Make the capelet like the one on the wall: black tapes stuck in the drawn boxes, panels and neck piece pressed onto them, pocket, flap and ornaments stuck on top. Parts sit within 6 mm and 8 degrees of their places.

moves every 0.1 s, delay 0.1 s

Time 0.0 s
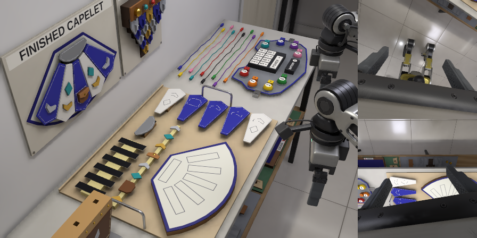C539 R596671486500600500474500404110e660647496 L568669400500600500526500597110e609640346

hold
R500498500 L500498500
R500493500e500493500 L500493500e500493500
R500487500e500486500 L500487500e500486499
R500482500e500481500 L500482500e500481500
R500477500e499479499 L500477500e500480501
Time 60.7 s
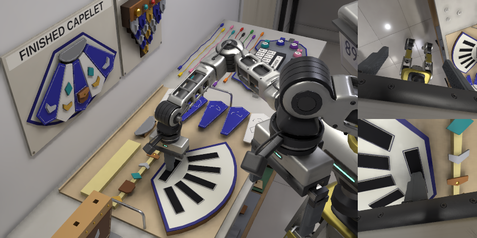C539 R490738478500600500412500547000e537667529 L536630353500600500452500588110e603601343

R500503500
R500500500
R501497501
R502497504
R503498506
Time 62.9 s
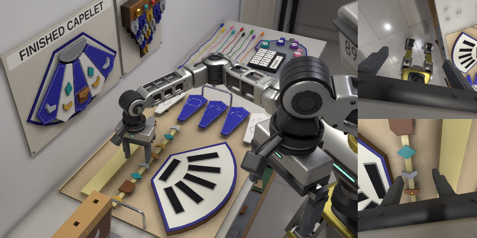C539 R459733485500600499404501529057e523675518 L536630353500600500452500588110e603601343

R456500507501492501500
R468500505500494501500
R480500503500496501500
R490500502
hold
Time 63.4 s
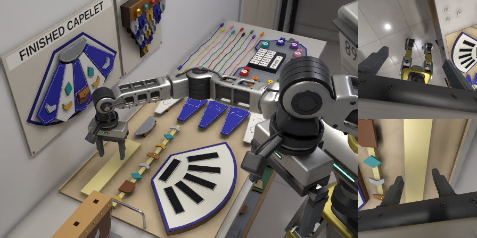C539 R444733487500600499402500520057e513678506 L536630353500600500452500588110e603601343

hold
hold
B500500499
B500500490
B500500473
R501500502 B500500456
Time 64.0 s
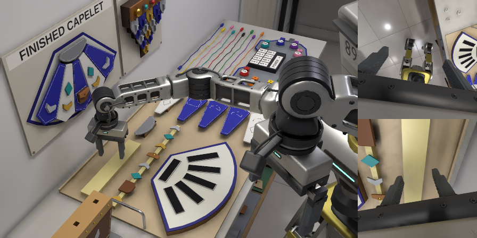C539 R445733491500600500402500522057e516678510 L535630355500600500454500589110e600601343

L499500502 B500500444
B500500439
R500500500 B500500440
B500500448
B500500462
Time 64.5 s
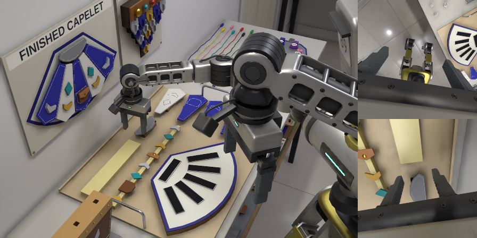C539 R462733522500600500409500541057e534678526 L523630371500600500472500596110e586601347

B500500480
R499500498
L501500498
R499500499
L500500500
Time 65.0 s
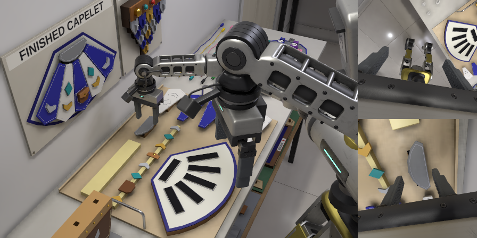C539 R469733532500600500412500547057e542678531 L520630377500600500479500598110e581601349

hold
hold
hold
R500507500
R500514500
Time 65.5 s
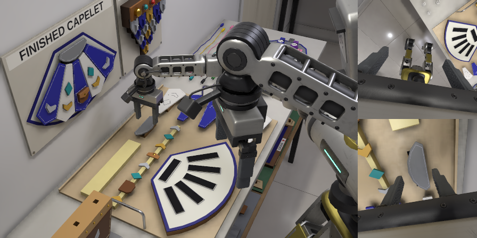C539 R469734532500600500412500547057e542678531 L520630378500600500479500598110e581601349

R500515500
R500513500
R500509500
R500504500
R500501500
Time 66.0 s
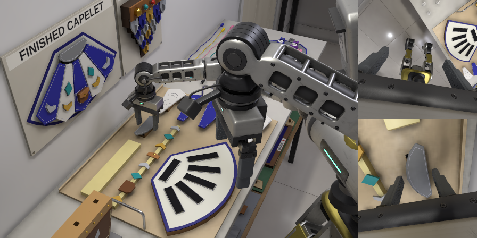C539 R469740532500600500412500547057e541680530 L520630378500600500479500598110e581601349

R500500500500501499476
hold
R500500500500500500500
hold
R500500500
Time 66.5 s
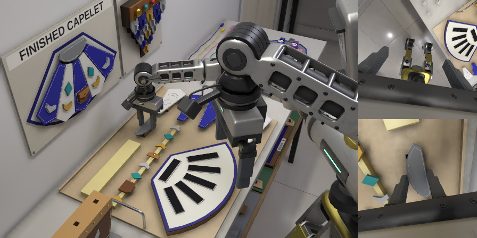C539 R469740532500600500412500548037e541680530 L520630378500600500479500598110e581601349

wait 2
R500493499
R502486494
R508484478
R515487461
R521493447
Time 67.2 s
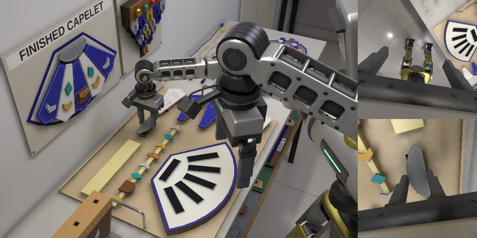C539 R471735525500600500412500548037e544678533 L520630378500600500479500598110e581601349

R524497439
R526500436
R526501436
R523501441
R519501450
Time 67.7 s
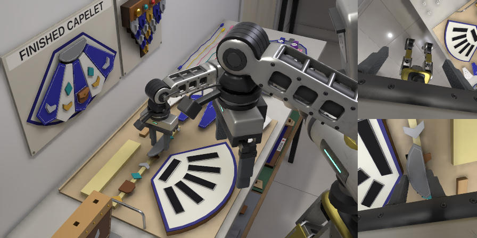C539 R484734492500600500412500548037e544680532 L520630378500600500479500598110e581601349

R513501464
R508501478
R504501490
hold
hold
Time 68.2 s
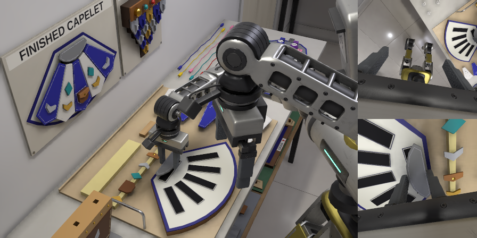C539 R490734478500600500412500548037e541682529 L520630378500600500479500598110e581601349

hold
R499504500
R498507500
R498508500
R499506500
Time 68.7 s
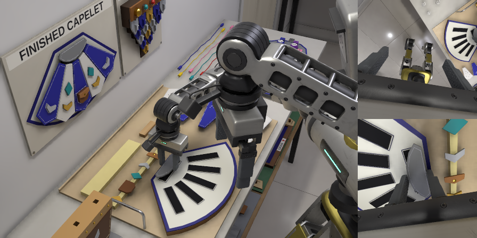C539 R489737478500600500412500548037e540683529 L520630378500600500479500598110e581601349

R500504500
R500502500501500499513
hold
R500500500500500500500
R500500500
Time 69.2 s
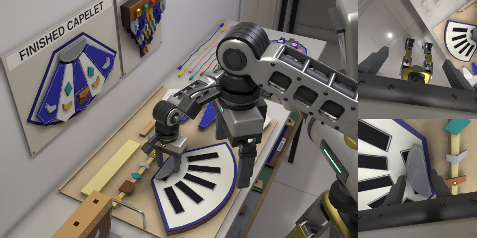C539 R489738478501600500412501548050e540683528 L520630378500600500479500598110e581601349

R500499500
R499497500
R499494500500500501500
R499495500
R499498500500500500463
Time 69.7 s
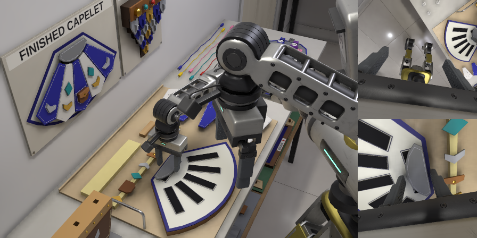C539 R489736478500600500412500548050e540682529 L520630378500600500479500598110e581601349

hold
R500502500
R501503500
R501504500
R500503500
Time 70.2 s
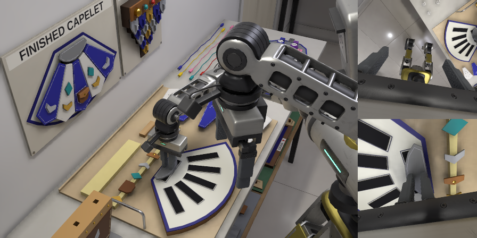C539 R489737478500600500412500548013e540683529 L520630378500600500479500598110e581601349

R500502500
R500503500
R501503500
hold
R502503499
hold
R503503499
R503503498
R504503498
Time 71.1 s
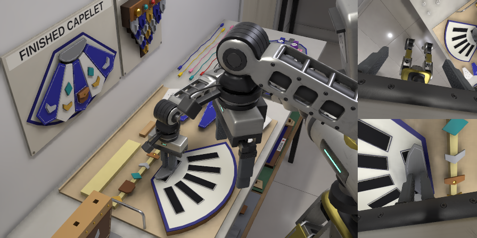C539 R489737478500600500412499548012e540683529 L520630378500600500479500598110e581601349

hold
hold
R504503498
hold
R504503498
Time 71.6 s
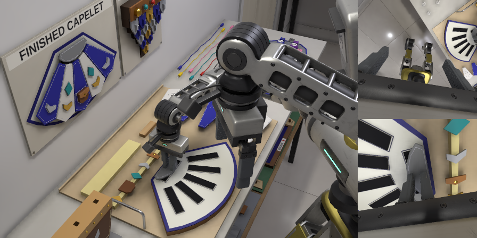C539 R490737478499600500412499548012e540683529 L520630378500600500479500598110e581601349

R504502498
R504500498
R502497499
R498497502
R495499503
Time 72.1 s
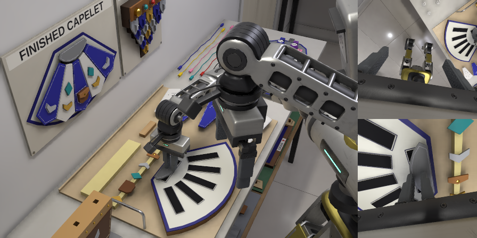C539 R490736478500600500412500548013e540683529 L520630378500600500479500598110e581601349

R496501502
R498503500
R500504500
R500503500
R500503500
hold
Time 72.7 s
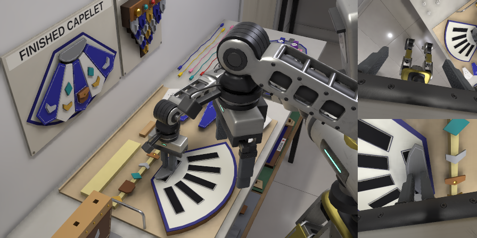C539 R489737478500600500412500548013e540683529 L520630378500600500479500598110e581601349

hold
R501497502
R504492507
R511490521
R519493537500499500540
R525497549500499500540
R529499555500500500540
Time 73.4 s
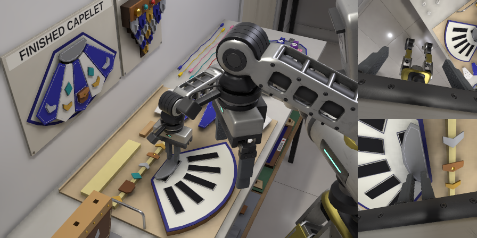C539 R495734490500600500412500547043e553677538 L520630378500600500479500598110e581601349

R530499557500500500523
R530500557
R530500557
R530500557e547475507
R530500557
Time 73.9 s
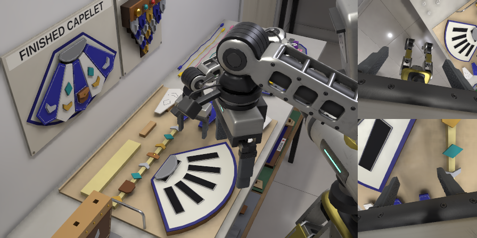C539 R510734518500600500412500547076e575664546 L520630378500600500479500598110e581601349

R529500556
R526501551
R522502543
R516504530
R509505518
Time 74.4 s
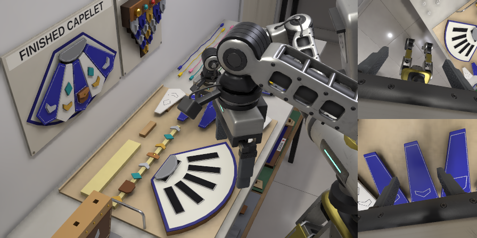C539 R526734548500600500412500547076e594653546 L520630378500600500479500598110e581601349

R504503508
hold
hold
hold
hold
hold
